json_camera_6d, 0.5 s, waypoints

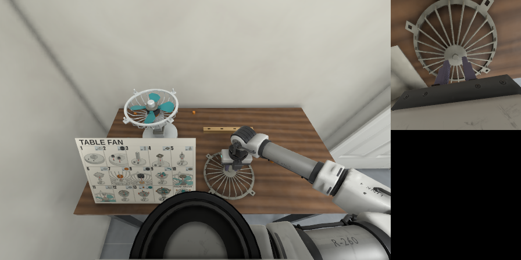R 157 167 676, 0 63 78, 100 1 -1, 30. Base. Head 0 52. Camera 702, 0 -62 -78
{"arm": {"position": [0.157, 0.167, 0.676], "rotation": [0.011, -0.779, 0.626, 1.000, 0.007, -0.009], "gripper": 0.030}, "base": [0.000, 0.000, 0.000], "head": [-0.001, 0.900]}

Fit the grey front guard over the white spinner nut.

{"arm": {"position": [0.157, 0.179, 0.696], "rotation": [0.011, -0.779, 0.626, 1.000, 0.007, -0.009], "gripper": 0.030}, "base": [0.000, 0.000, 0.000], "head": [-0.003, 0.898]}
